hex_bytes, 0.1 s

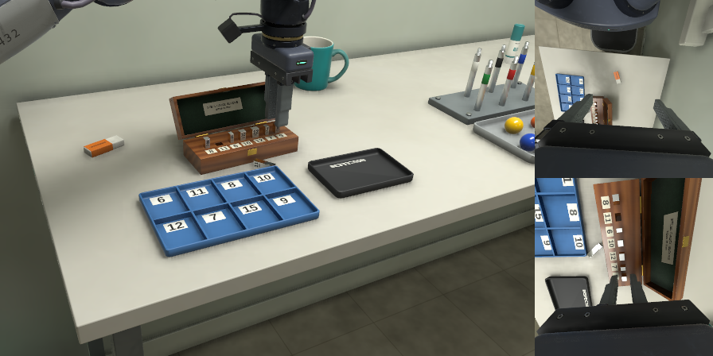R 34 357 773, 0 100 0, -50 0 86, 21. L -276 110 752, 0 100 0, -46 0 89, 110. Camera 416, 3 53 85, 100 -5 0

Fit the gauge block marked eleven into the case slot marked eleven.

82A7D17F08008078E7CF2800800800800800800000
